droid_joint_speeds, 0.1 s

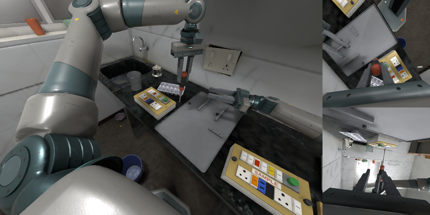R joints 81 28 -97 77 5 51 -105, 656 77 1036, -17 98 0, -98 -17 0, 46. L joints 119 40 -103 100 -68 92 109, 590 220 1103, 1 -1 -100, -78 63 -1, 29. Torso joints 660. Base. Camera 125 45 1388, 59 39 -71, 55 -84 0

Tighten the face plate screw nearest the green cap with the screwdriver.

[0.00, 0.00, 0.00, 0.00, 0.00, 0.00, 0.00, 0.64, 0.14, 0.38, -0.09, 0.26, -0.03, 0.05, 0.71, 0.85, 0.000, 0.000, 0.000, 0.00]
